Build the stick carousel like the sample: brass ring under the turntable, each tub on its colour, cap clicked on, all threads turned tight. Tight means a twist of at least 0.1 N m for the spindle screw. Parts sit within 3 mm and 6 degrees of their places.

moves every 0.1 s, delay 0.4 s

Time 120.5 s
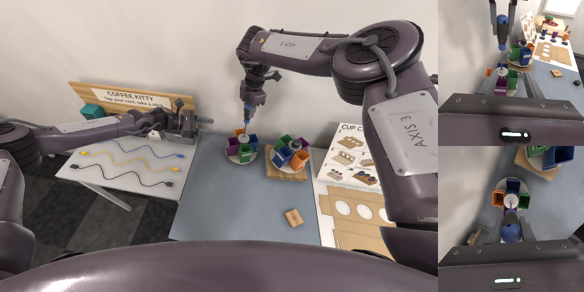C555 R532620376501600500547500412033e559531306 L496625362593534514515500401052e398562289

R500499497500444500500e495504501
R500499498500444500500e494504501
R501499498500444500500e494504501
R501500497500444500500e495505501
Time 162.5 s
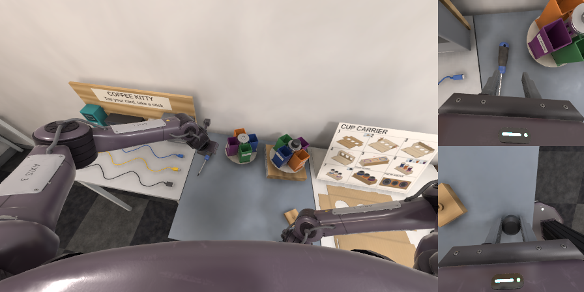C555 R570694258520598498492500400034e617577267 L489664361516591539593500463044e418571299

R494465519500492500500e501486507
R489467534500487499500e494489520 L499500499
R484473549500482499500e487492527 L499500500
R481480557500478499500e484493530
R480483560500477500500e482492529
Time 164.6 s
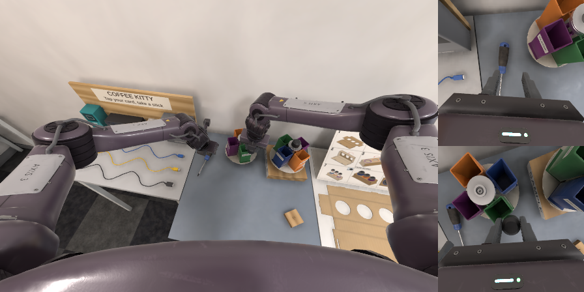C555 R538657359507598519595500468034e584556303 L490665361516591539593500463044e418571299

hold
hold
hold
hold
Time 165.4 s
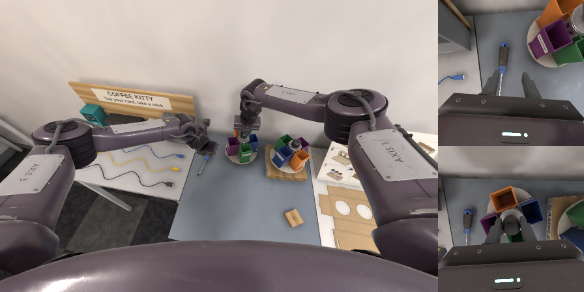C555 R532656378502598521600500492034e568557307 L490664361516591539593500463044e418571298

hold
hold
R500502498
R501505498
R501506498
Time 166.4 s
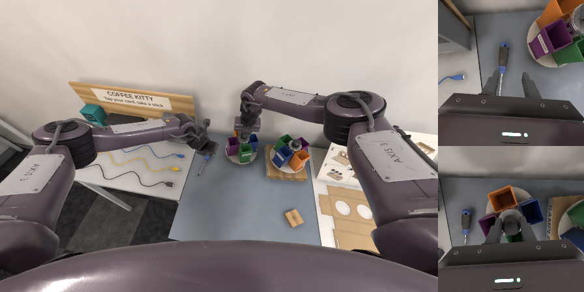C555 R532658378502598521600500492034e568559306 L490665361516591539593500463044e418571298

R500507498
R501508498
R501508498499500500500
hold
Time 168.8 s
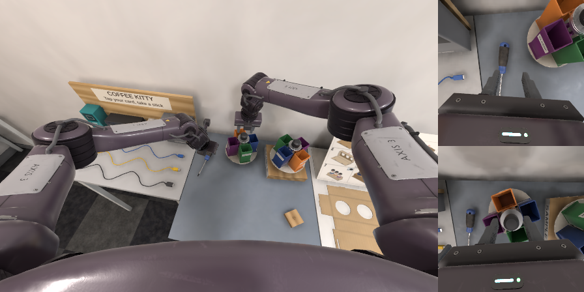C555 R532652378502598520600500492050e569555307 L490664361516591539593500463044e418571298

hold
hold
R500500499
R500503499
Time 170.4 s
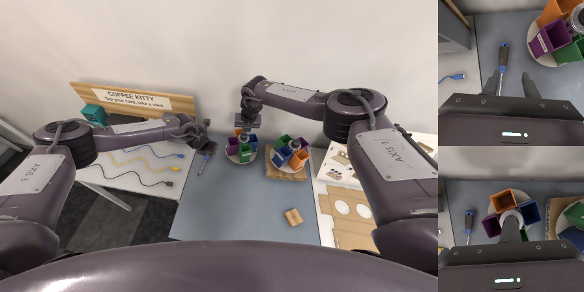C554 R532654380502598521600500492000e568557308 L490664362516591539593500463044e419571300

R503488496499500500515
R515472490e525478498
R529462481501500501539
R544472471
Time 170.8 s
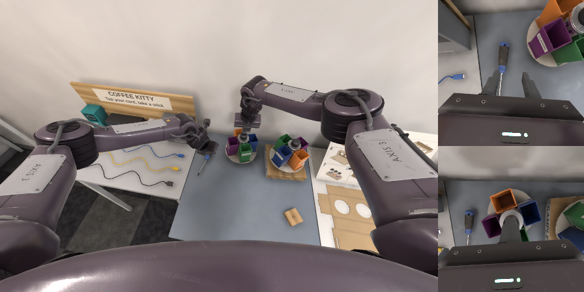C554 R532654381502598521600500492000e567558309 L490665362516591539593500463044e419571301

R551487469500500500540
R543497476499500500540
R528500485499500500529
R512500493
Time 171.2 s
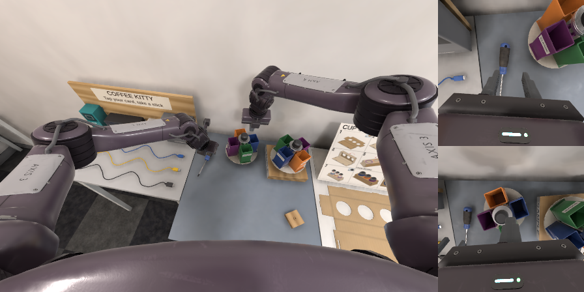C555 R541643373502598521600500492000e580549304 L490664360516591539593500463044e419570298

R502499497
hold
hold
hold
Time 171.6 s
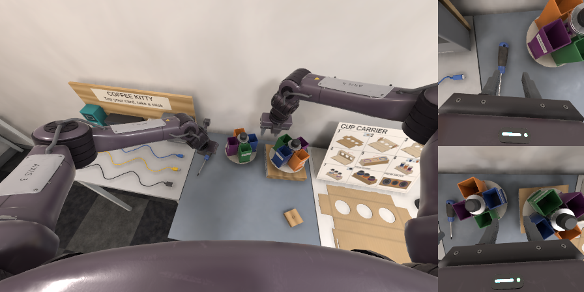C555 R557642365501598520600500491049e597546297 L489664361516591539593500463044e418571299

hold
hold
hold
hold
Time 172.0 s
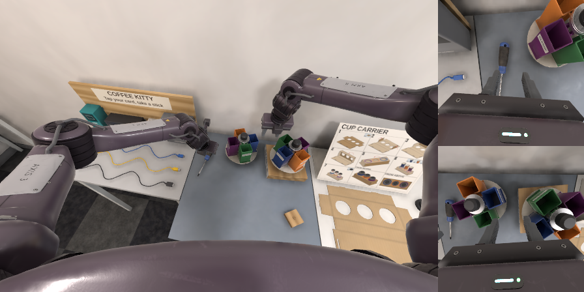C555 R557641365502598520600500491049e598546296 L490664361516591539593500463044e418571299

hold
hold
hold
hold
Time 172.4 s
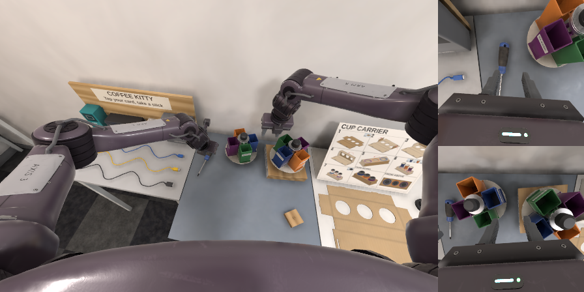C555 R557641365502598520600500491049e598546296 L490664361516591539593500463044e418571299

hold
hold
hold
hold
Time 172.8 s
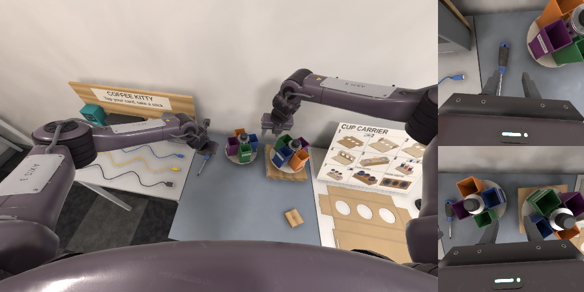C555 R557641365502598520600500491049e598546296 L490664361516591539593500463044e418571299

done
